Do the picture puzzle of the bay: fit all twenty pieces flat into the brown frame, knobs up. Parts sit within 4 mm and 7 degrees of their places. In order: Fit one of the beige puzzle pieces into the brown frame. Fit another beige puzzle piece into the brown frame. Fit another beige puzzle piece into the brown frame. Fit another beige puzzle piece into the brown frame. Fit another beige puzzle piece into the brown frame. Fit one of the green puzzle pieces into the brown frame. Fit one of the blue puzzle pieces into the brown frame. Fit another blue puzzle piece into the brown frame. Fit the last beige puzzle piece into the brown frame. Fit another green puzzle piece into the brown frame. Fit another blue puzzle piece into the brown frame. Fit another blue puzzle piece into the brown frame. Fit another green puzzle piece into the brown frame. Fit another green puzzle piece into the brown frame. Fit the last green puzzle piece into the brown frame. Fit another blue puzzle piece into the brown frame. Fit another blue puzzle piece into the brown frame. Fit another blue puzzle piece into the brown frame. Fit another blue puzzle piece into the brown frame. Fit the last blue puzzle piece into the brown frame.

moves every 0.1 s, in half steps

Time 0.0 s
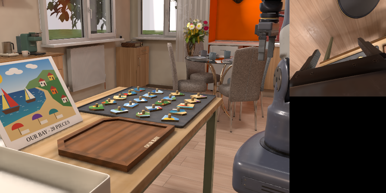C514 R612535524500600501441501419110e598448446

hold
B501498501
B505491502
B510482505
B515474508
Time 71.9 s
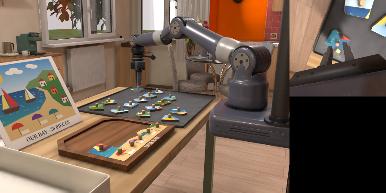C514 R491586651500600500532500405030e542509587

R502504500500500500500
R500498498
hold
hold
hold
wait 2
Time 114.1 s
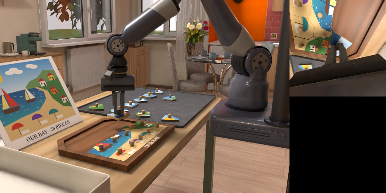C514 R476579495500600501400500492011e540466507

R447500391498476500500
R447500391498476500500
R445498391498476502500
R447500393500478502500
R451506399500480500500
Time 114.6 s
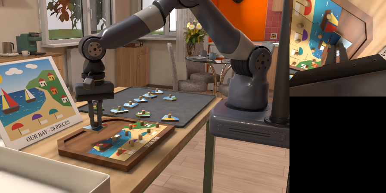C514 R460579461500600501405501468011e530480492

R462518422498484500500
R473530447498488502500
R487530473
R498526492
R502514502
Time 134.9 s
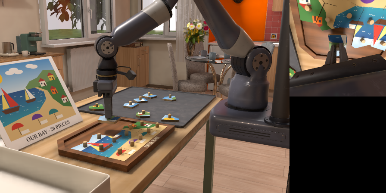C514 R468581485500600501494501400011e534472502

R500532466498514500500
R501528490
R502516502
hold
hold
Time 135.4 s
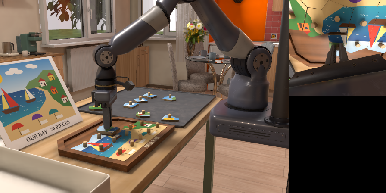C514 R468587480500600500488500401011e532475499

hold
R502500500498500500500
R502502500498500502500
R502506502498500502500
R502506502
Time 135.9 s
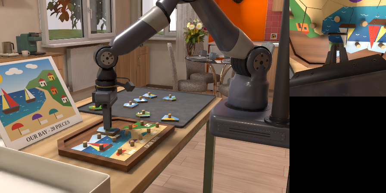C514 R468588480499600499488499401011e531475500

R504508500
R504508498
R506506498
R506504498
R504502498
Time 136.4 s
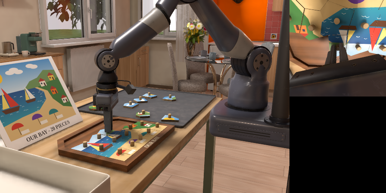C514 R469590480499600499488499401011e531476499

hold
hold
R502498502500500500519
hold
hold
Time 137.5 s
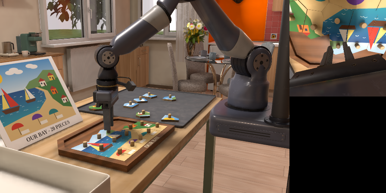C514 R469587480499600499488499401030e532475499

R528462549500490500500
R538474576500484500500
R547490597500482500500
R555496607500480500500
R555498605502480500500
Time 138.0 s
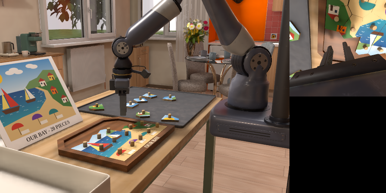C514 R480582501499600499503499400030e541465511

R555498607502480500500
R553498605502480498500
R551500601502480498500
R549502595500480500500
R540510578500484500500
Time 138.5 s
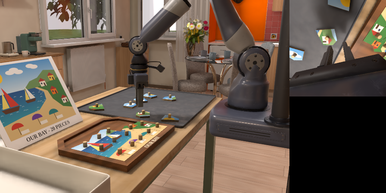C514 R495582531500600499523499403030e549459524

R529518558502490500500
R516522531502494500500
R507520512
R502512502
hold
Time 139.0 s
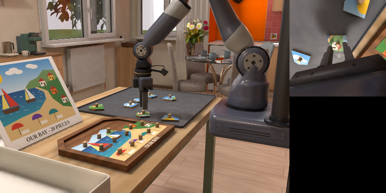C514 R498587537500600500527500404030e547460528

R502498500
hold
R502500500
R500506500
R500512502
R500518502
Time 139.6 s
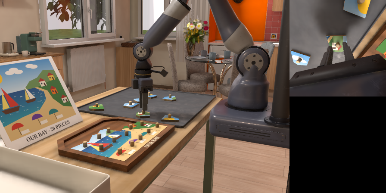C514 R497588538500600500527500404030e546461528

R502520500
R502514500
R502508500
hold
hold
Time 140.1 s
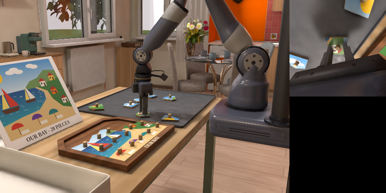C514 R497592538500600500527500404030e544463529

R502498500500500500470
hold
hold
hold
hold
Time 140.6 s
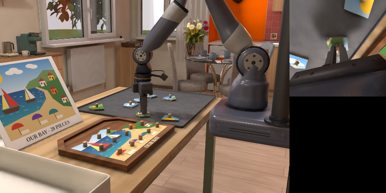C514 R498592537500600500527500404011e544463529

hold
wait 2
R502486500
R500468498500502500500
R493450486500518500500
R484442469500540500500
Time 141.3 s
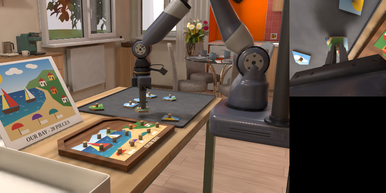C514 R497586536500600500522500402011e548460527

R474454451500562500500
R469474438500578500500
R465488432500584500500
R463496432500586500500
R463498432500588500500
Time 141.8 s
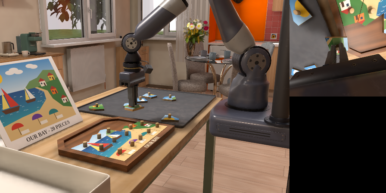C514 R487579518500600501445501416011e547460519

R465498432500586500500
R465500432500588502500
R465500432500588502500
R465502434500584500500
R467506438500578500500
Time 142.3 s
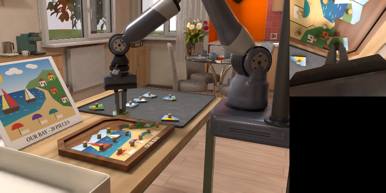C514 R477579499501600501401501483011e541465510

R474518451500564502500
R484528465500548502500
R491530482498526502500
R498526496
R502514502500502500500
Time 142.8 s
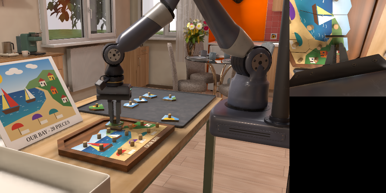C514 R473587492500600500401500512011e535471505

hold
R502498500
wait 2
R502500500498498502500
R502502500
R502504500500500502500
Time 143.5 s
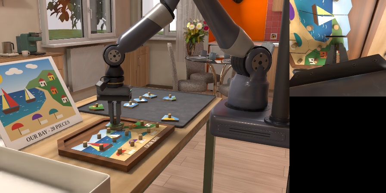C514 R473587492499600499401499512011e534471505

R502508500
R502508500
R504508500
R504506498
R504504498
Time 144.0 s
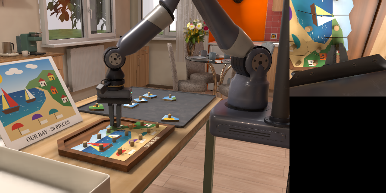C514 R473589491499600500401499512011e533472505

R502502498
R502500500
hold
hold
R502500500500500500519
hold
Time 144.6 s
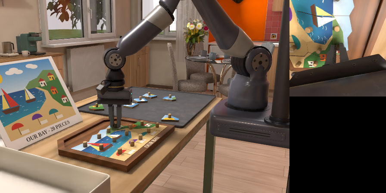C514 R473590491499600500401499512017e533472505

hold
R502498502
hold
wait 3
R502482500
R500466506
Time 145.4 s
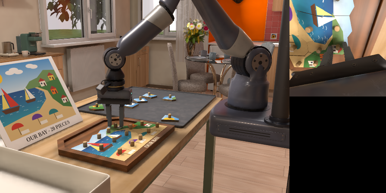C514 R473589491499600500401499512030e534472505

R492460538500506500500
R484464575500512500500
R475478605500514500500
R466492618500516500500
R460498626500518500500
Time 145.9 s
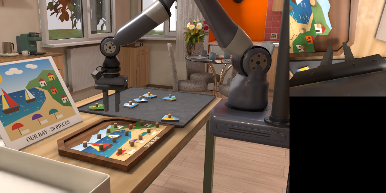C514 R468582512499600499403499522030e534470516

R458500626500516500500
R456500622500516500500
R452500624502516500500
R450500620502514500500
R452500612502514500500
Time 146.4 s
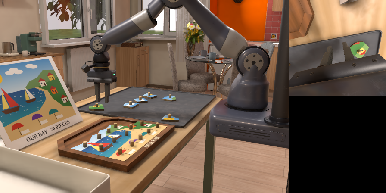C514 R454582546500600500407500537030e526480533

R457506596500512500500
R466516570500508500500
R480522543502506500500
R491522520
R498512504
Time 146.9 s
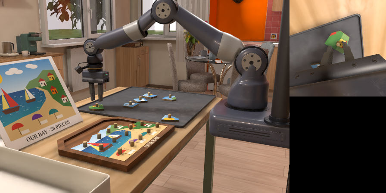C514 R446586563501600500410501544030e520493541

R502504502500500502500
hold
hold
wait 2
R502498498
hold
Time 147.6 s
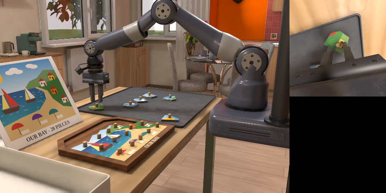C514 R446587563500600500410500544030e520493542

hold
hold
R502504500
R502512500
R502516500
R502518500
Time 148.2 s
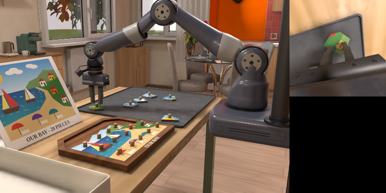C514 R446589563500600500410500544030e519494542

R502514500
R502508500
hold
hold
R502498500500500500470
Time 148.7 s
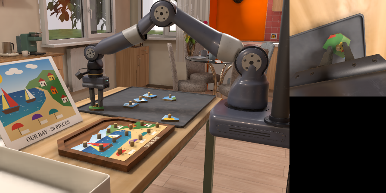C514 R446592563500600500410500544030e519495542

hold
hold
hold
hold
hold
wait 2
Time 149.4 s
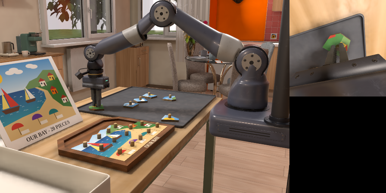C514 R446592563500600500410500544011e519495542

R502484500
R504466496500498500500
R515446481500490500500
R528438457500482500500
R546454428500470500500
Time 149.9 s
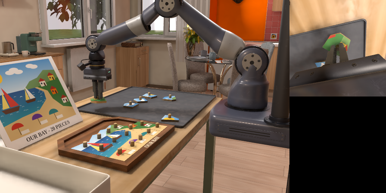C514 R449582558500600500407500537011e523486538

R561476405500460500500
R568490393500454500500
R568496393498454500500
R568498391498454498500
R570498391500454498500
